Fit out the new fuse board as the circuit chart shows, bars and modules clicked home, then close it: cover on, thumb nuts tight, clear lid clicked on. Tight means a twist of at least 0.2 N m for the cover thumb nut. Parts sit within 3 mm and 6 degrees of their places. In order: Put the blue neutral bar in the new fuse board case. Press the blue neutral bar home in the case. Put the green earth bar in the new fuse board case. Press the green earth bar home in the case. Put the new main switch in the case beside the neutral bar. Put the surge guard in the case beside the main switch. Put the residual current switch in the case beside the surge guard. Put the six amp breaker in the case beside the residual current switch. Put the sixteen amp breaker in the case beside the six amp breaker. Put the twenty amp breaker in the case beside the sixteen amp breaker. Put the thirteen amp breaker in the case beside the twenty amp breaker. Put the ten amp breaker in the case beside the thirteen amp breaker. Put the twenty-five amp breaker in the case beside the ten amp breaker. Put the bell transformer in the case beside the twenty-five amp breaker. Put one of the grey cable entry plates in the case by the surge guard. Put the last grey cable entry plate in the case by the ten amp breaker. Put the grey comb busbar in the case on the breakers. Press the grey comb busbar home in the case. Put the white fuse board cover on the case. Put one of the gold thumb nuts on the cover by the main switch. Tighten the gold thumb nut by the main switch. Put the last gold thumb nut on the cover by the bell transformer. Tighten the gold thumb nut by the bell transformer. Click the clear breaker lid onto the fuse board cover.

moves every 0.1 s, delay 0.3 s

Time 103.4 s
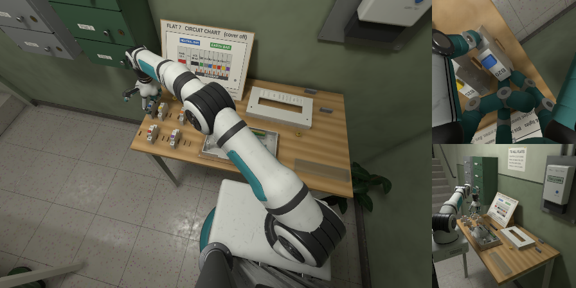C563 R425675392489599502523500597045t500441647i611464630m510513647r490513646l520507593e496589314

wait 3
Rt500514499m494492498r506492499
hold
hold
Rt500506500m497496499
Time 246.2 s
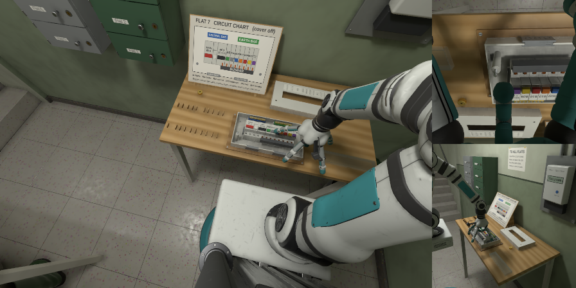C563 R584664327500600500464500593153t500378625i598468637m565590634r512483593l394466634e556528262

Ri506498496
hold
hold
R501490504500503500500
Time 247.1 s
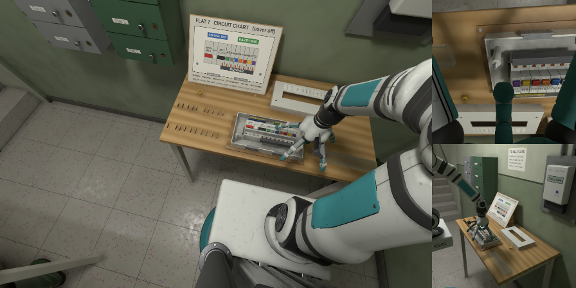C563 R584660329500600500469500595151t500381627i612464629m566591634r512483593l394465634e555527261

R514509550499530501500
R514509549500530501500
R514509549500530502500
R514508549500530502500
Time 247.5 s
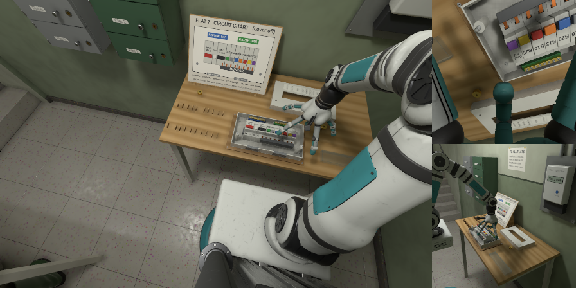C563 R590661348498600497508503600151t500381627i612464629m566591634r512483593l394465634e562532278

R515508549500529502500
R514509549501529502500
R514509549501530501500
R514508548501529501500
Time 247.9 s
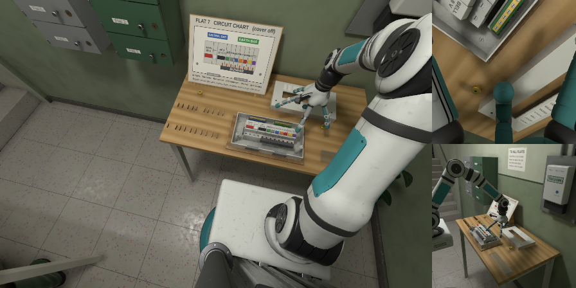C563 R596665370494600497552506586151t500381627i612464629m566591634r512483593l394465634e569542296

R512508541501525502500
R509508531501519501500
R506508518502513500500
R503507509502509500500
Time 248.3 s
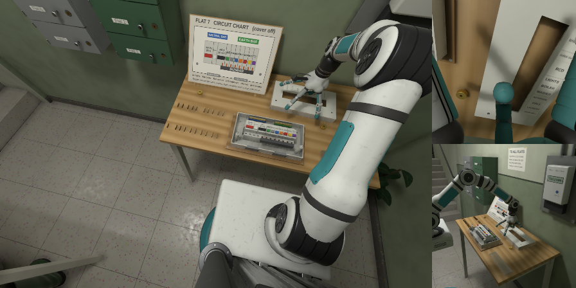C563 R602670392491600500583507555151t500381627i612464629m566591634r512483593l394465634e575555310

R501504503
hold
hold
hold
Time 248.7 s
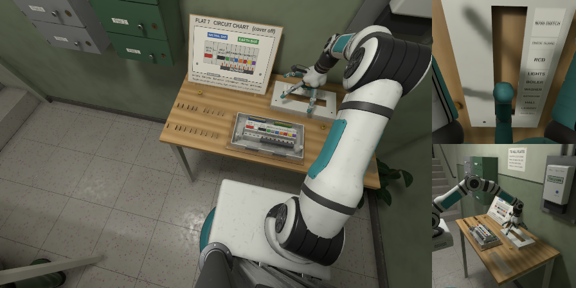C563 R604674402490599503594508534151t500381627i612464629m566591634r512483593l394465634e577563316

R501505500
R502511500
R502515500
R501516500
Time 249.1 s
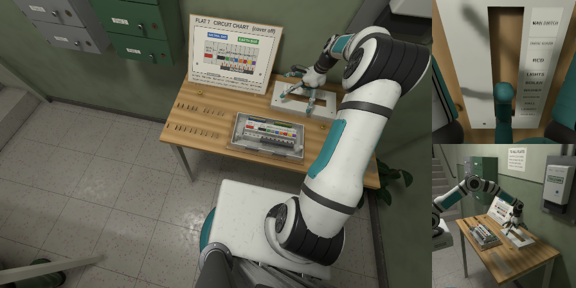C563 R604674402490599503594508534151t500381627i612464629m566591634r512483593l394465634e577563317

R500514499
R500509499
hold
hold
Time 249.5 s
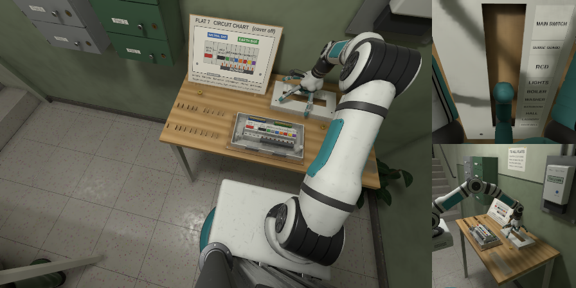C563 R605681402490599503594508534151t500381627i612464629m566591634r512483593l394465634e578566319

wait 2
R500500499m496494505l506502505
Rm490486511l515505510
Rm489484511l520506511
Rm491487507
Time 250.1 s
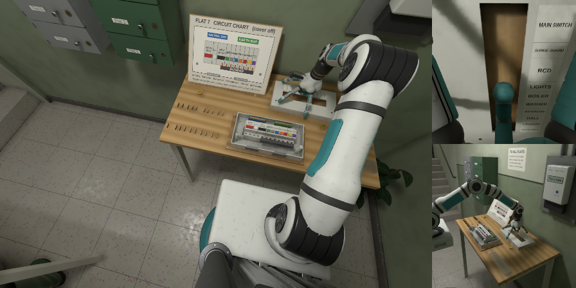C563 R605683403490599503594508534151t500381627i612464629m566591634r512483593l394465634e578568319

Rm494492503l512504504
Rm493491504l515506506
Rm488487506l520509507
Rm484484507l520510507
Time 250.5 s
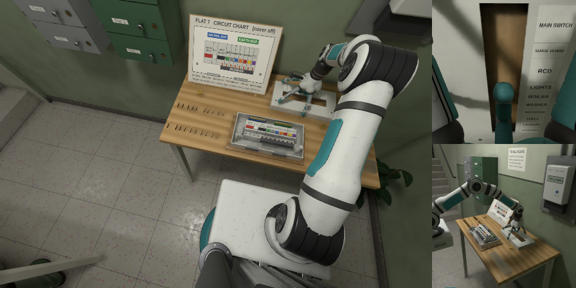C563 R605683403490599503594508534141t500381627i612464629m557578643r512483593l408469643e578568319

Rl519511507
hold
hold
Rm487487506l519510506
Rm486487506
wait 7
R501498499
R501496499
R500494499
R500493499
R500492499
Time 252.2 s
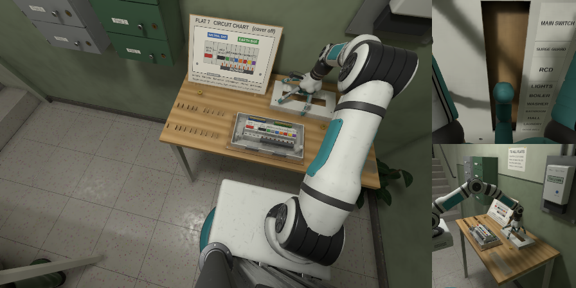C563 R605683403490599503594508534141t500381627i612464629m558577642r512483593l411469643e578568319

R500491499
R500493499
hold
R501498499
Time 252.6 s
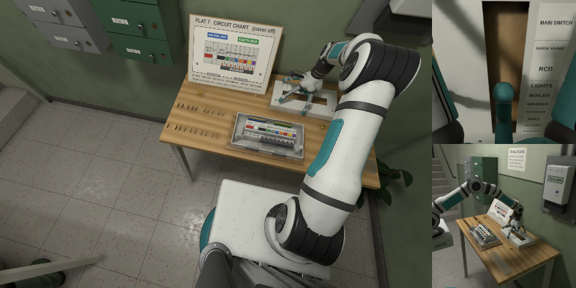C563 R605681402490599503594508534141t500381627i612464629m558577642r512483593l411469643e578567319

hold
R500496499
R500488499
R500477499
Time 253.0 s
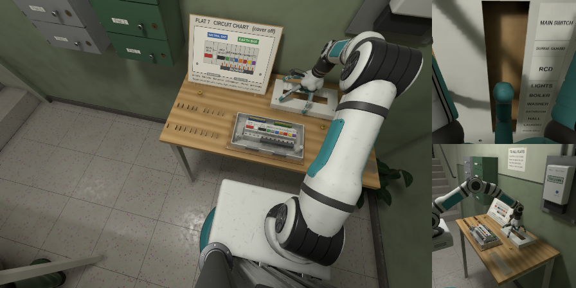C563 R605680403490599503594508534141t500381627i612464629m558577642r512483593l411469643e578566318

R499467497
R495461494
R486463484
R477470475
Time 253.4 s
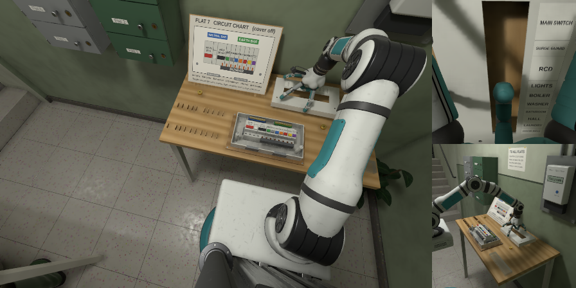C563 R605675402490599503594508534141t500381627i612464629m558577642r512483593l411469643e577564317

R469480469499499500500
R466489466
R466493465
R465493465500499500500
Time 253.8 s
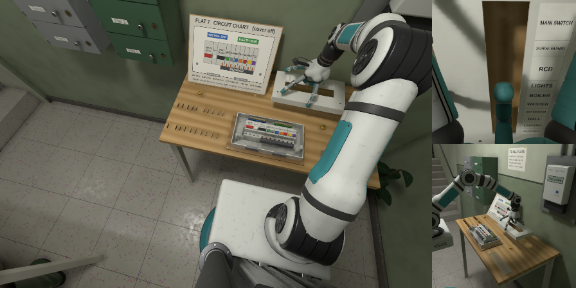C563 R599660396490599504594508534141t500381627i612464629m558577642r512483593l412469643e572552308

R465492464
R466492464499499501500
R466493464499499501500
R466493465500499500500
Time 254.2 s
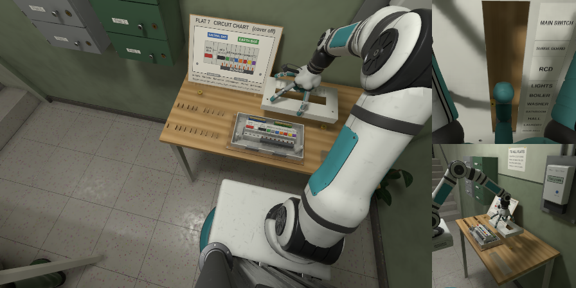C563 R584657382491600503593507535141t500381627i612464629m558577642r512483593l412469643e564541296

R466493465
R466495465499499500500
R468504466
R472513470500499501500
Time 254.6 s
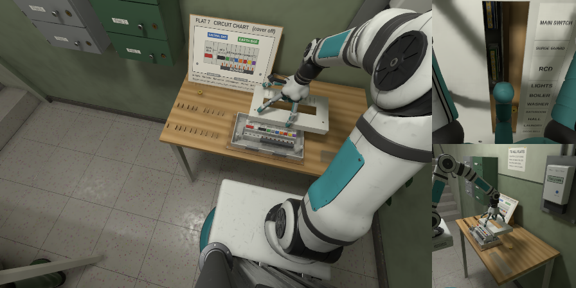C563 R568654367491599503593508536141t500381627i612464629m558577642r512483593l412469643e557533283

R483521481500499501500
R493525491
R499521497
R501513499
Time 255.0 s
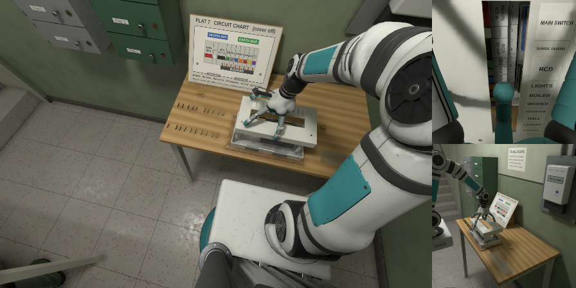C563 R554656353491600503592507537141t500381627i612464629m558577642r512483593l412469643e553529272

R501505499
hold
hold
hold
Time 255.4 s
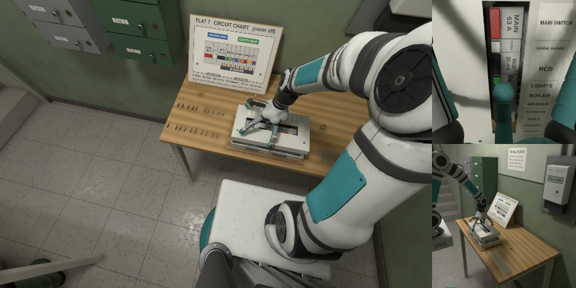C563 R552666351490599503592508538141t500381627i612464629m558577642r512483593l412469643e553531277

R503500498501499501500
R504502497501499502500
R503504497500500502500
R502504498
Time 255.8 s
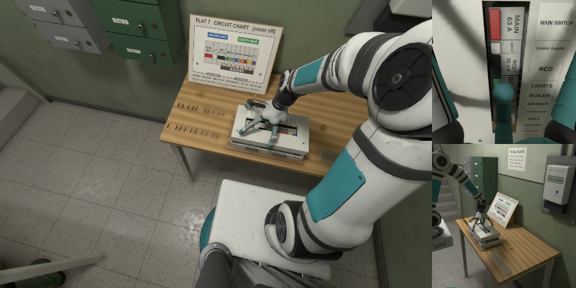C563 R552666351490599503592508538141t500381627i612464629m558577642r512483593l412469643e553531278

R501504499
R501504499
R501504499
R501504499
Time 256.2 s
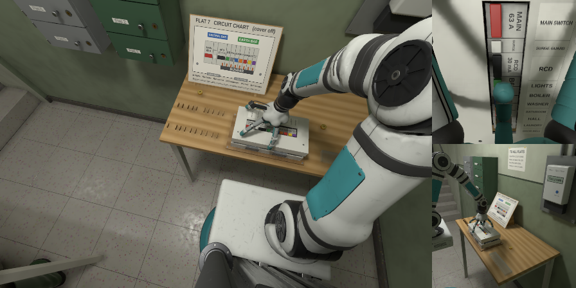C563 R553668350488599503592510538141t500381627i612464629m558577642r512483593l412469643e554532279

R500504499
R500504498
R501504498
R501503499
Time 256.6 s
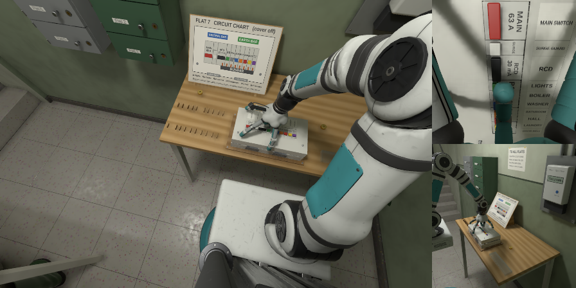C563 R553671351488599503592510538141t500381627i612464629m558577642r512483593l412469643e554532281

R501502499
hold
hold
Rm508512491l486496491
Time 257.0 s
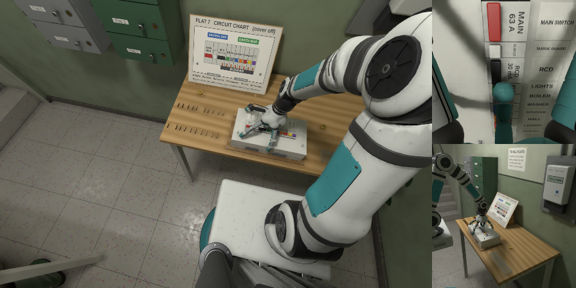C563 R552672351488599503592510538141t500381627i612464629m558576642r512483593l411469643e554533283

Rm509513490l483495490
Rm510514489l482494489
R501500499m506509493l488497492
Rm502505497l494499496
hold
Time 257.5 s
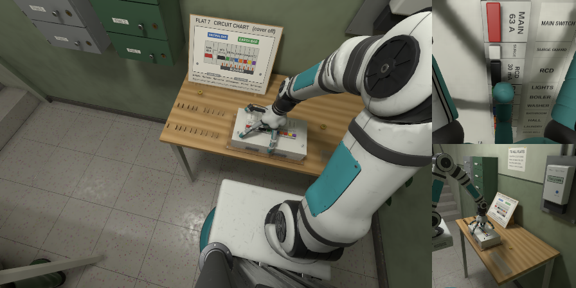C563 R552673351488599503592510538148t500381627i612464629m564585636r512483593l400466637e554533283

Rl498501499
Rl500501500
Rm499500501
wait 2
R498493501l499500500
R495485504
R491479507
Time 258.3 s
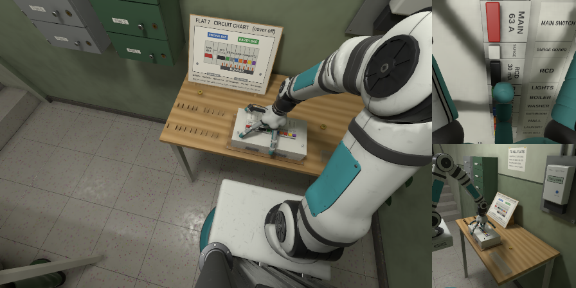C563 R552673351488599503592510538153t500381627i612464629m568593632r512483593l392465632e554533283

R490475508
R491476508
R492480507
R494485505
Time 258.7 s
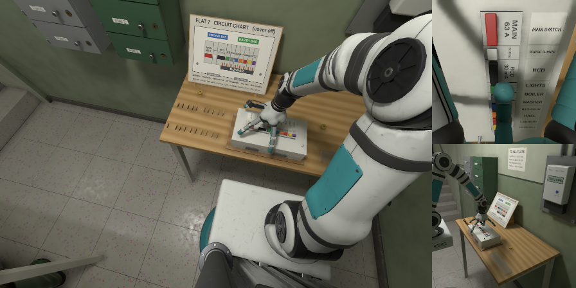C563 R550668353488599503592510538153t500381627i612464629m567592632r512483593l391465631e553532280

R497490503
R499495501
hold
hold
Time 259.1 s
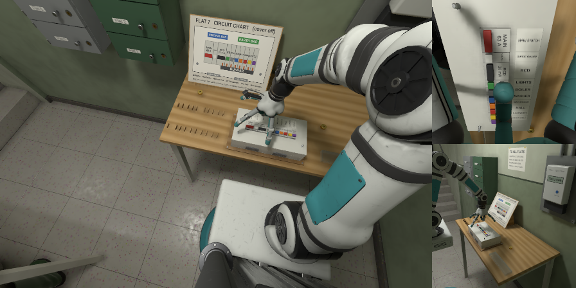C563 R546659356488599503592510538153t500381627i612464629m567592632r512483593l391465632e552531277

Rt500501501i499500500m496495505r500501509l506502504
Rt500514511i488504509m489486511r497504515l516505511
Rt500529519i483506512m488483512r496507517l520506512
Ri480507512m487483511r494508517l520506511
Rt500538514i480507511m487482509r494509517l521507509
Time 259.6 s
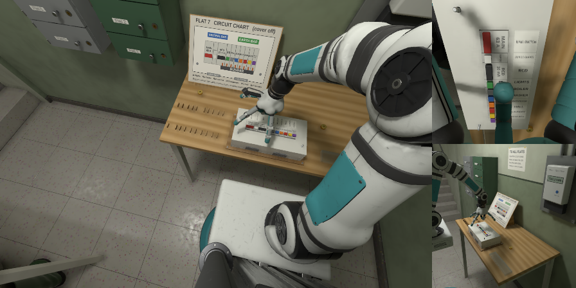C563 R546658357488599503592510538152t500381627i611464629m567592633r512483594l392465632e551531276

Rt500540508i479507509m487482507r493510516l521507507
Rt500541505i479507507m487481506r492511515l522507506
Rt500540498i478507506m487481504r491512514l522507504
Rt500530495i478507504m486481502r490513513l522507502
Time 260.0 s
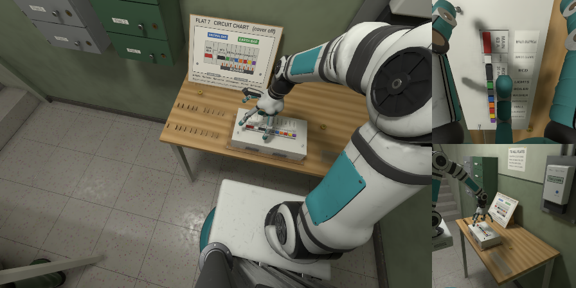C563 R546658357488599503592510538108t500413647i591471643m552572646r507491616l415472646e551531276

Rt500518495i478507502m486481500r490514512l522507500
Ri478507501m486481499r489515511l522507499
Ri478507499m488483497r490514509l521507497
R501497499i478507497m491487496r492510506l518506496
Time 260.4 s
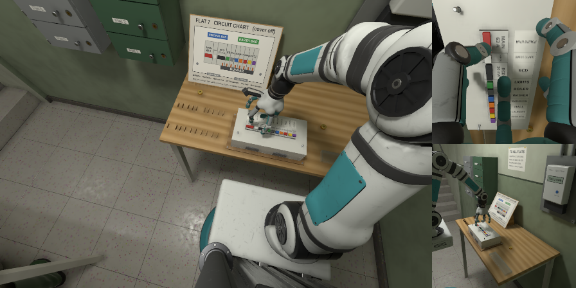C563 R546658357488599503592510538052t500465650i566479651m536549653r497504633l441481652e551531276

R499490500501498500500i482506496m494491496l512504496
R496484503501496500500i488504496m496494497
R488487510500492500500
R480494517499488499500
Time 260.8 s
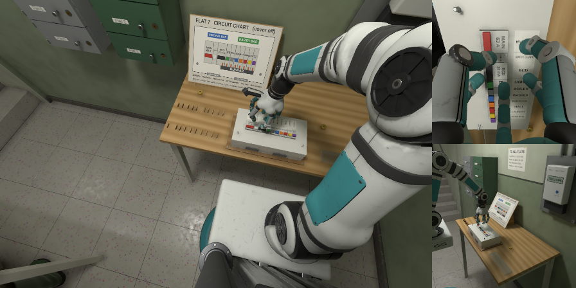C563 R546658357488599503592510538043t500471647i540487651m521529650r485520645l466489649e551531276

R476502522499485498500
R474506524500484499500
R474507524500484499500
R474506523501484499500
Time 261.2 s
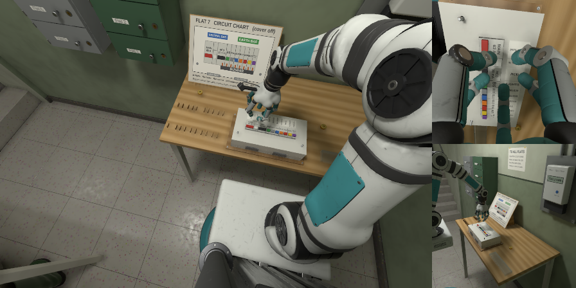C563 R540653361488599502587509549041t500471647i528491647m517523647r483522646l472491647e550531278

R474506523501484499500
R474507523501484499500
R473507523501484499500
R473507523501484499500
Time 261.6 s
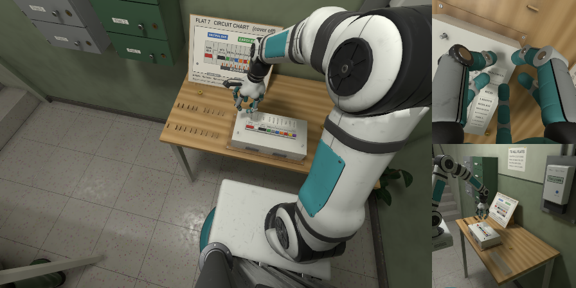C563 R529656372491600499572507569041t500471647i528491647m517523647r483522646l472491647e546536289

R474507523501484499500
R474507523501484500500
R474506523501484500500
R474506523501484499500
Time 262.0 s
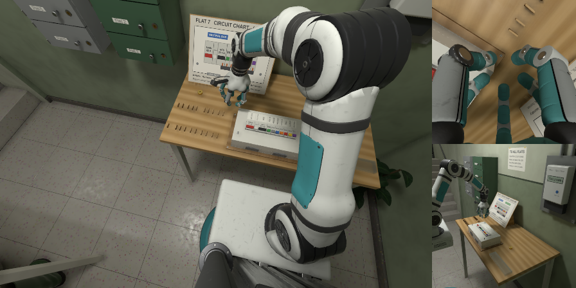C563 R517660383493600497553506584041t500471647i528491647m517523647r483522646l472491647e540543300

R473507522502484499500
R473507523502484499500
R474506523502484499500
R475507523501484499500
